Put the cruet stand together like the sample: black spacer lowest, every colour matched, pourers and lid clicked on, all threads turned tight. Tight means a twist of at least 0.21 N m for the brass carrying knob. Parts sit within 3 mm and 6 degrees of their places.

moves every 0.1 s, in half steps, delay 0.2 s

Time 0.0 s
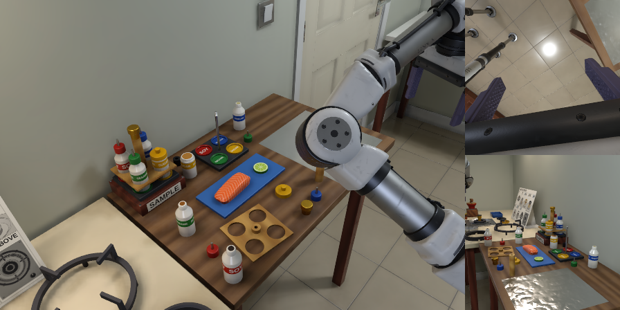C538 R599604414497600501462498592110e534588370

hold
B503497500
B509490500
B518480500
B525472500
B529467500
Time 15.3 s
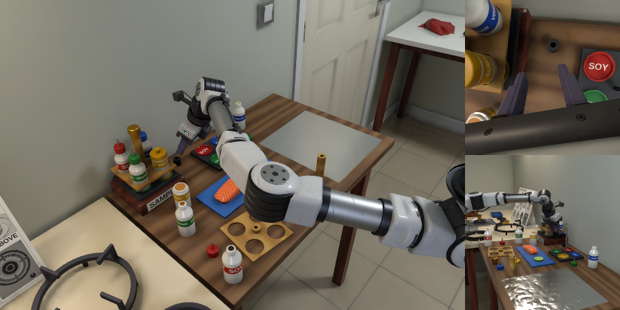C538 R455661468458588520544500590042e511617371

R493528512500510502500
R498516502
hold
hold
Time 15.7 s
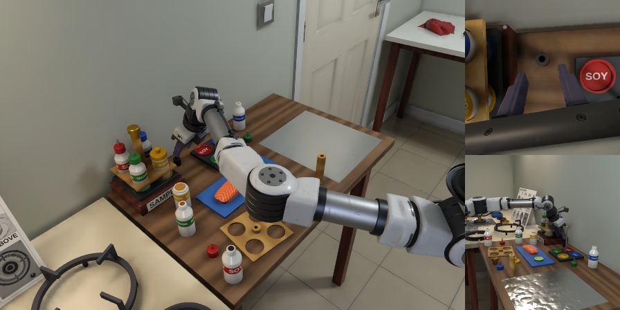C538 R452668473459588526554501584042e511623375

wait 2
R496506502
R490516505
R486530509
R483538511
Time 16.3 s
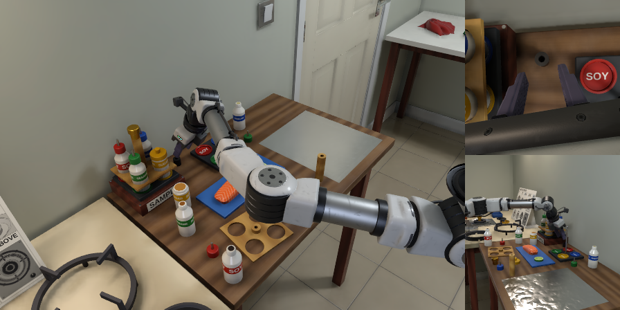C538 R451668473459587526554500584042e511623376

R481540513
R481538513
R485532511
R490522507
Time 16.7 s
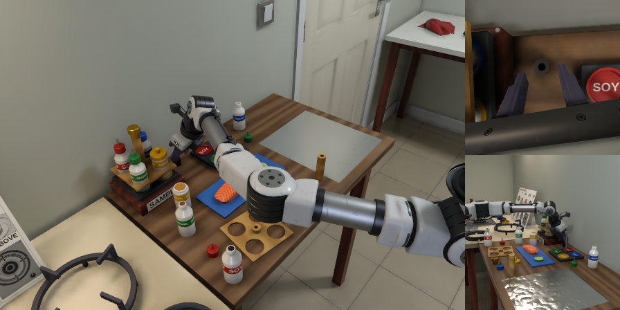C538 R448675475459588526554500584042e512628380

R494510502502500500500
hold
R500500500
R502500500500500500473
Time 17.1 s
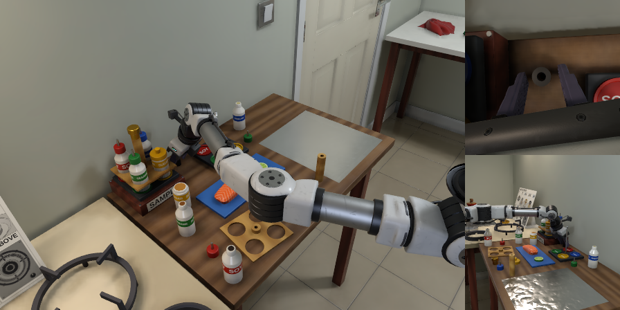C538 R445681477459588526554500584042e513631382

R500500500
hold
hold
hold
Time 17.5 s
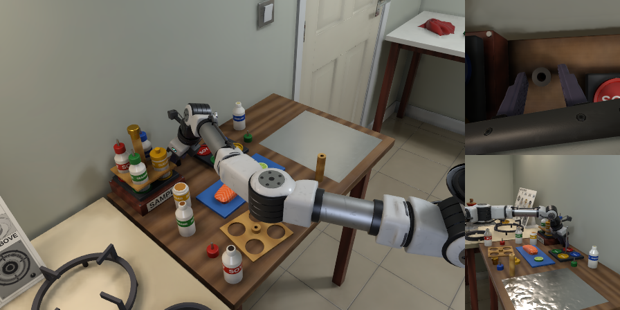C538 R445681477459587527554500584042e513631382

hold
hold
hold
R500486500500500500490
R500470500e500478504
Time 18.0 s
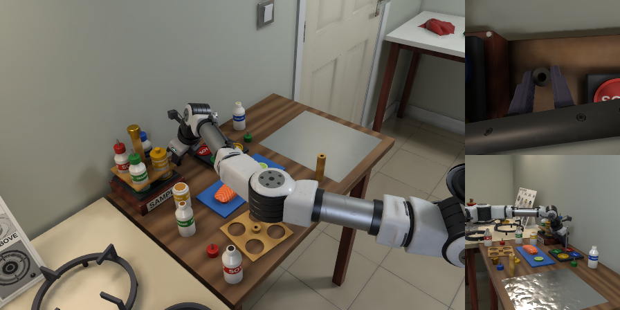C538 R445681477459587527554500584023e513631382

R500442500500502500500e502464502
R502420500500504500500
R516406503500506500500
R535404508500508500500
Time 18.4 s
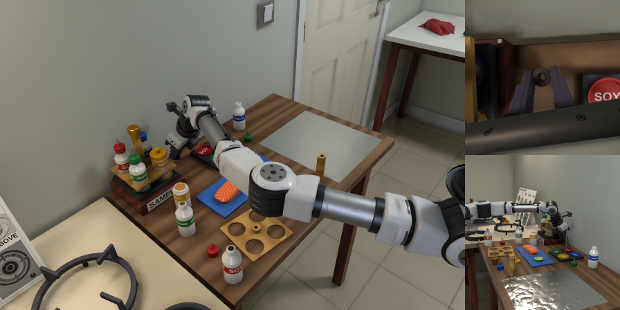C538 R445672477460587527555500583023e513627382

R555410513500512500500
R567416516500514498500e505452488
R575422518500514498500
R579426517500514500500
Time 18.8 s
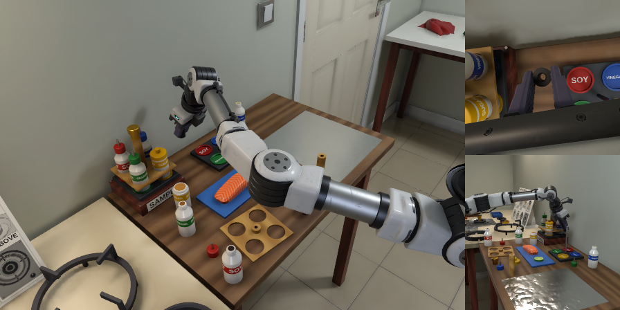C538 R452654478461587530560500580023e513618381

R581432519500514500500
R581440519500514498500
R575464518500514498500e506476498
R563492514500512500500
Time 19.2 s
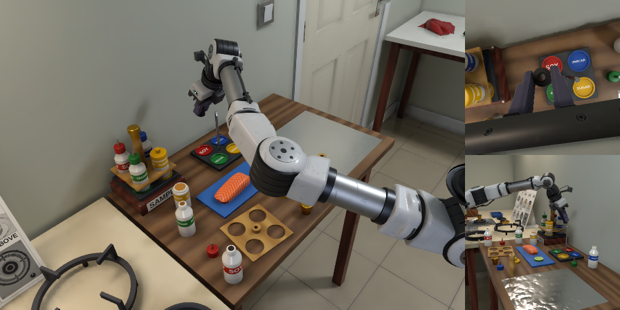C538 R471636483465587534569500572023e515609379

R537514508
R516524503500502498500
R504518500
R500506500
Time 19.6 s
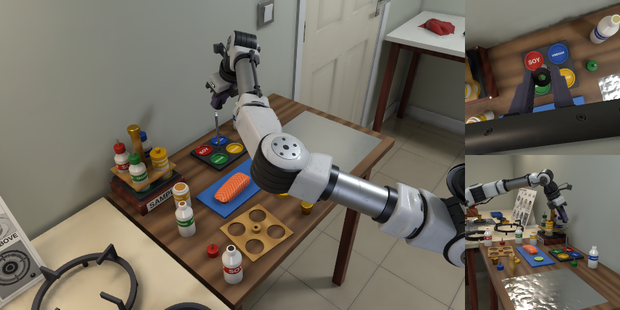C538 R482635485467587536574500568023e515607378

hold
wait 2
R496502502
R494502504
R494504506
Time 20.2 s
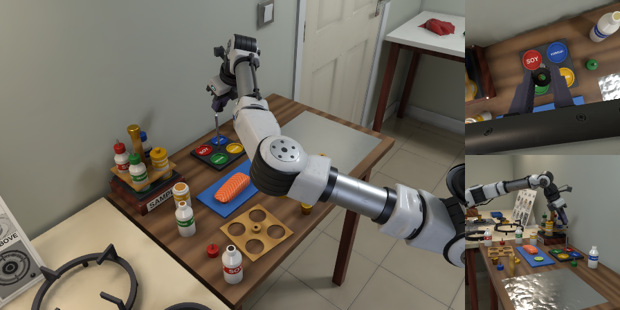C538 R483637485468588536574499567023e515608378

R494504506
R492504508
R492502508
R494504506
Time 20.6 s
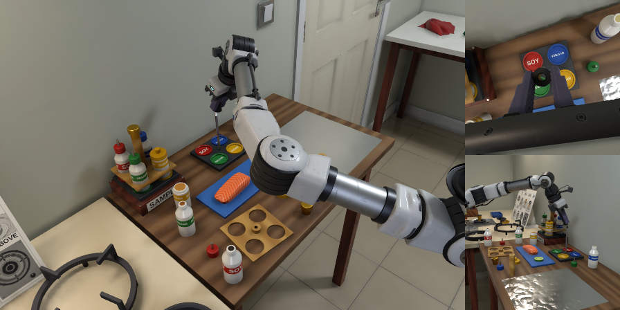C538 R481637486468588536574499567023e515608379

R494504504
R494506504
R496508504
R498510502
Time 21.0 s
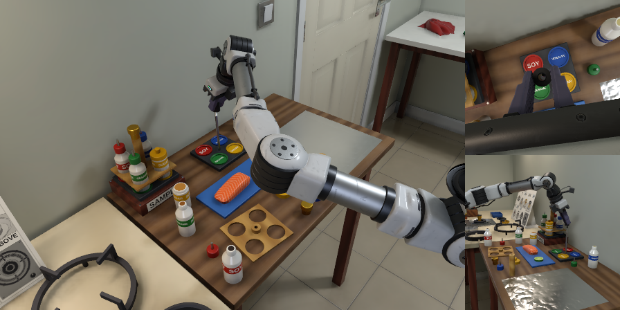C538 R480638488468588536574499567023e515609381

R500510500
R500510500
R500508500
R500506500
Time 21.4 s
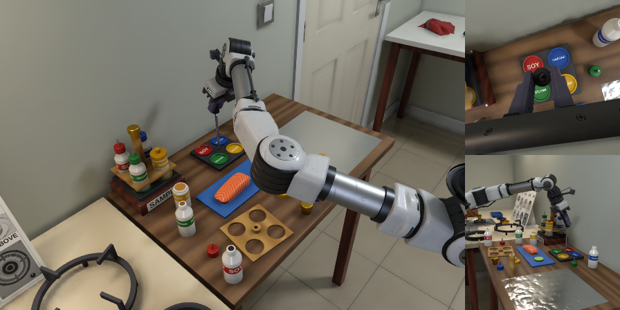C538 R479640488468588536574499567023e515610381

hold
hold
hold
R500512500
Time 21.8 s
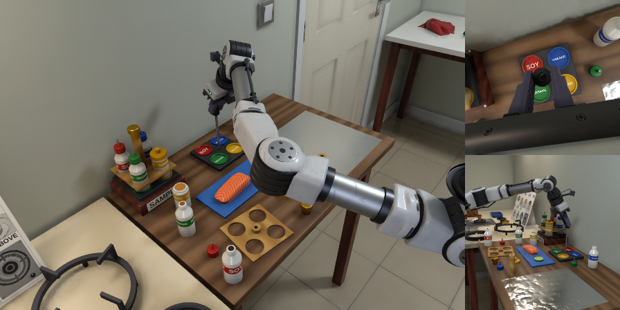C538 R479641488468588536574499567023e515611381

R500528500e498506492
R500548498
R500562500
R500572500
R500572500
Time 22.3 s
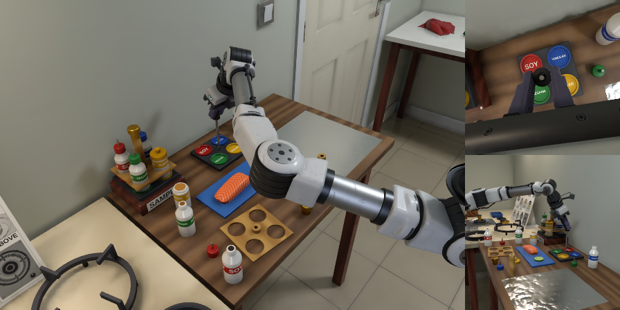C538 R479647488468587536574499567023e514613380

R502570500e494530492
R502570500e496528492
R500568498e496528492
R500564498500502500500
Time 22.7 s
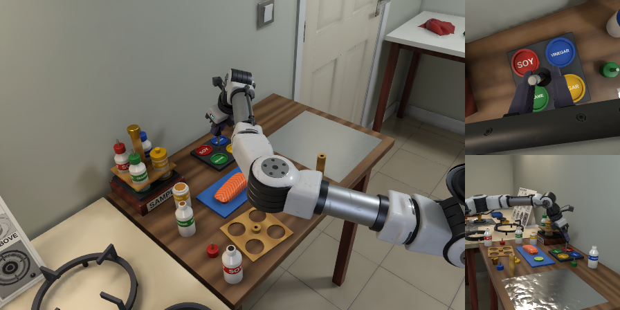C538 R479662488468588536574499568023e512620379

R500544500
R500528500500500500511
R500512500
hold
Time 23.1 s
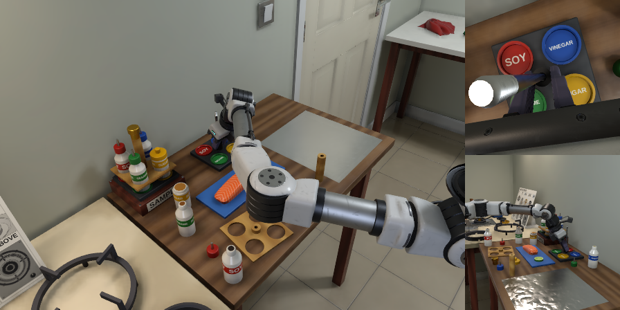C538 R479675488468587537574499567023e512626378

hold
hold
hold
R504490496
R507478490
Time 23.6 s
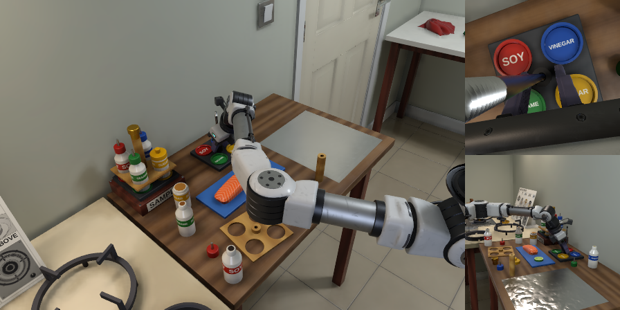C538 R479677488468587536574499567034e512627378

R515460479
R522452465500500500508
R529462440e492470438
R531480420
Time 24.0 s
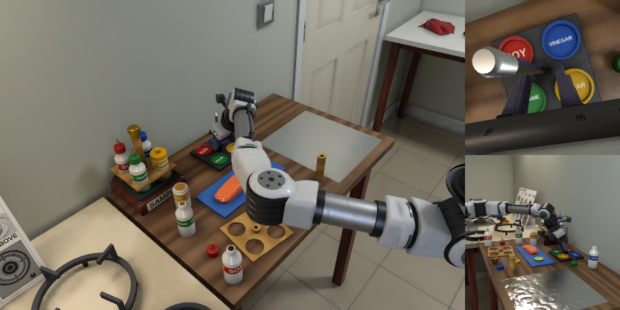C538 R481672486468587536574499567034e511625375

R533490408498500498500
R532496404
R532500402498500498500
R532500400498500496500e508494405
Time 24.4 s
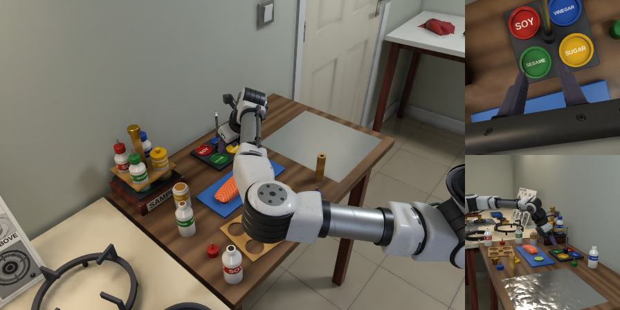C538 R488666470468587536574500567042e510621359

R532498402e514492405
R532498402498500498500e520492403
R534500402498500498500
R534500402
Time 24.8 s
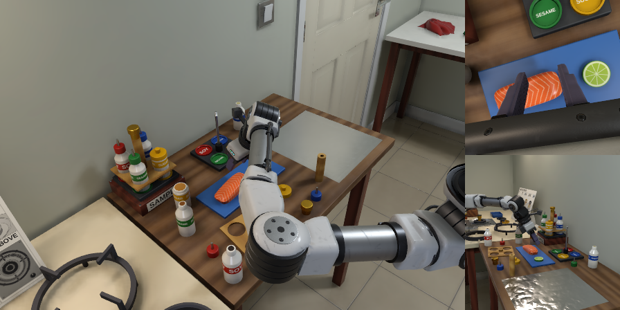C538 R495666449469588535574499567042e511619339

R532500400498500498500
R532498400498500498500
R532498402e553500407
R532498404498500496500e559502406
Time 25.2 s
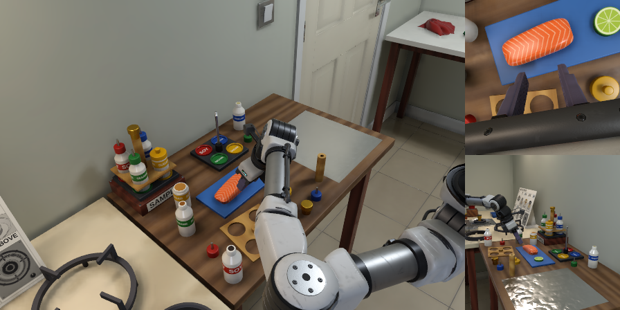C538 R502666428469589534574500567042e518620318

R529498410
R525500420498500498500
R519500443
R512500465
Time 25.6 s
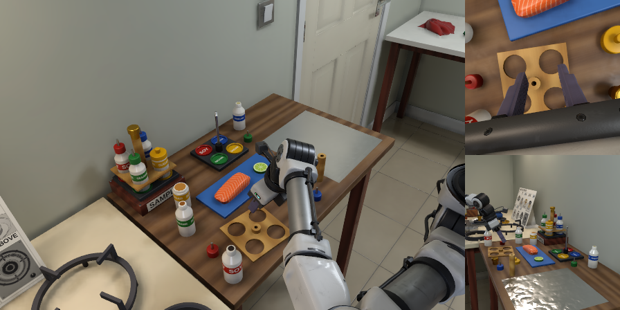C538 R509665408470589533574500567042e530621299

R505500484
hold
hold
hold
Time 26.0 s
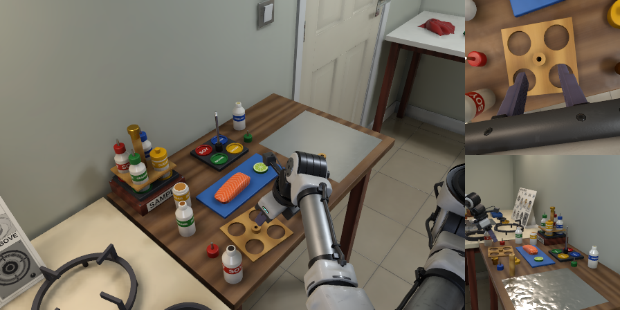C538 R512665399470589533574500567042e538623291

R494510502
R486520503
R482534507
R481546513
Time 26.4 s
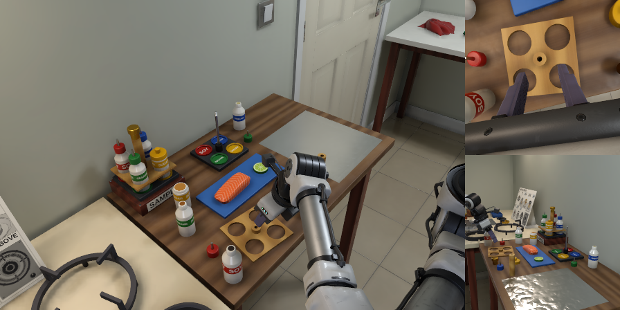C538 R511667399470590533574500567042e537624291

R481550517
R483548517e483518519
R489538513e487512517
R492528508e492508508
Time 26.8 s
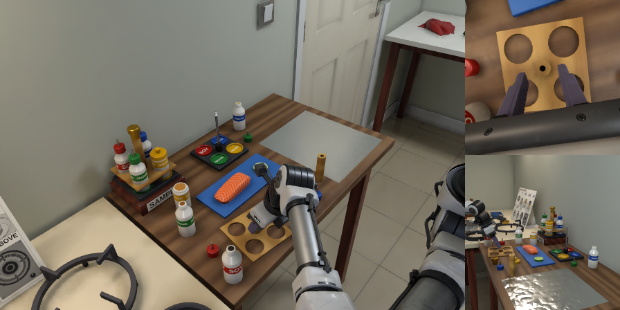C538 R507676402470590533574500568042e535628293

R494514504500500500500e494508508
R498504502e496504506
Re498502504
R500502500500500500473
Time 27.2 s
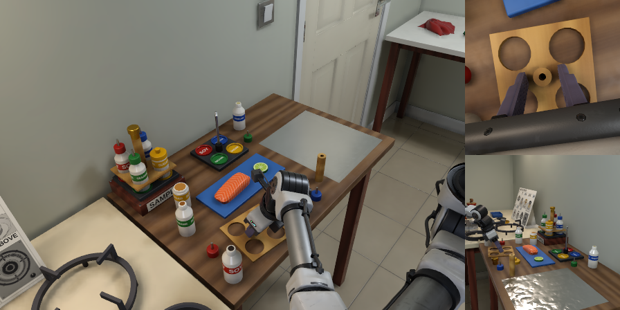C538 R505681404470590533574500568042e533631295

hold
hold
hold
hold
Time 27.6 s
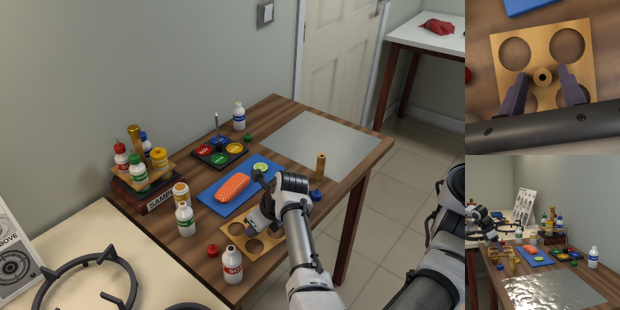C538 R505681404470590533574500568042e532631295

hold
hold
hold
hold
R502502500500500500490
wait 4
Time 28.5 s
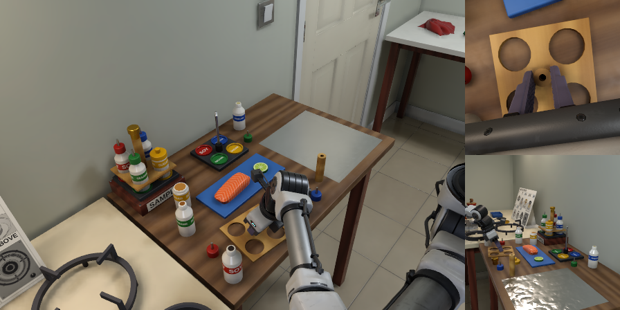C538 R505681404470590533574500568022e533631295

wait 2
R500488500
R500474500
R500454502
R498440504
R495438522500498500500
R491444547500496500500e467458546
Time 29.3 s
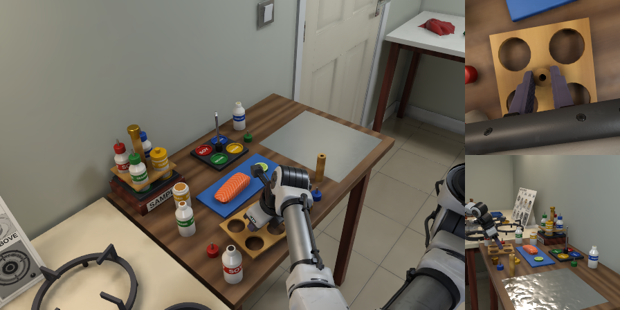C538 R505676404470590533574500568022e532628295

R486448571500496500500e454454571
R481450585500496500500e449458589
R481450593500496500500e451460595
R482452595500496502500e460458599
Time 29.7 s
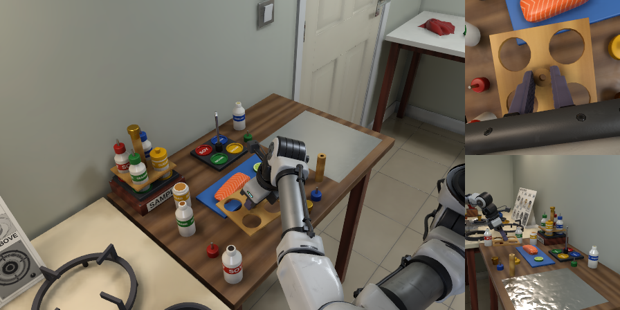C538 R504663413470590532572500569022e526620305

R482454595500494502500
R482454595
R482454595502496500500
R482454595502494502500e488468597
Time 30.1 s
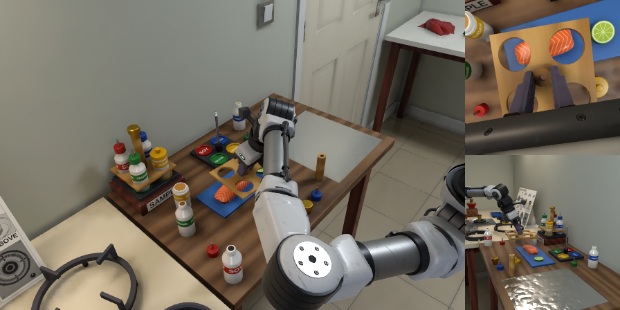C538 R499653433469590530570500571022e517611326

R481452593500494502500e496466598
R481452593500496502500e500472600
R479454593500496502500e506478600
R480456595500496502500e512478601
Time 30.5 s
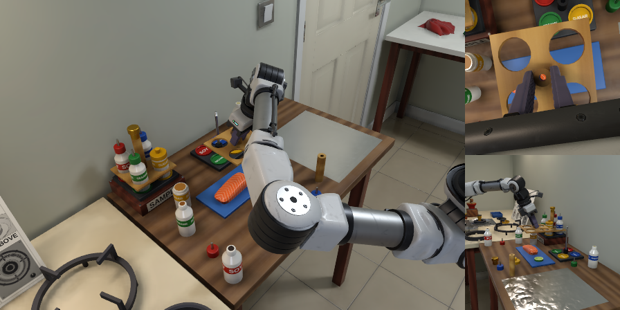C538 R496643453468590529567500574022e514605347

R482460595502496502500e516484601
R481468591502494502500e520490599
R483492581e519502589
R486514569500496502500
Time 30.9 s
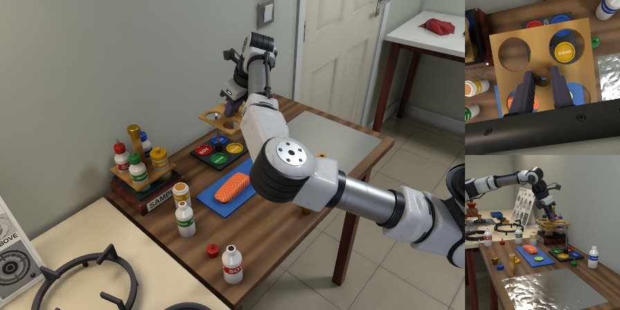C538 R491634474467590528565500576022e516601370

R490526543
R495528516
R496518502
hold
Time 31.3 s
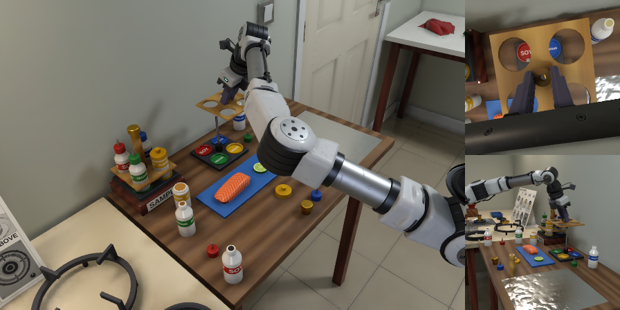C538 R489635488466590527563500578022e519602385

R500502500
hold
hold
R496500498
R492502498
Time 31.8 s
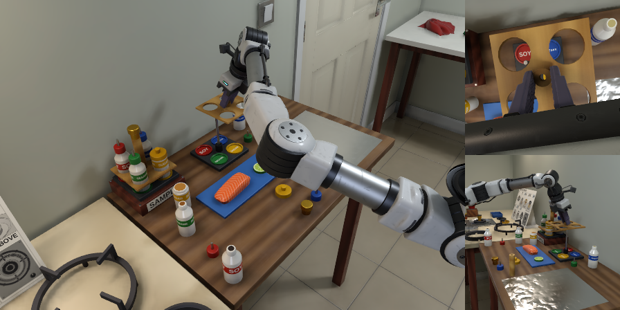C538 R488637489466590528563500578022e519604385

R490502499
R490502499
R490502501
R488502501500500498500
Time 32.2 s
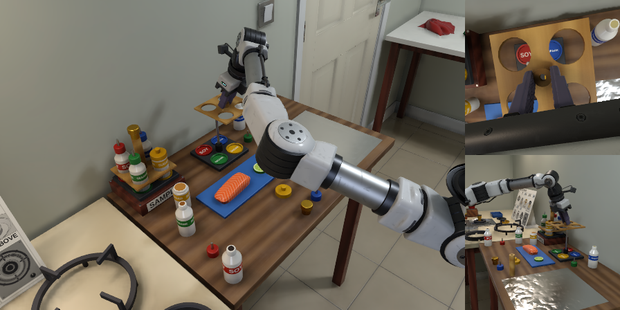C538 R487637489466590528563500578022e518604385

R488502499
R490502499
R490502499
R488502499502502500500
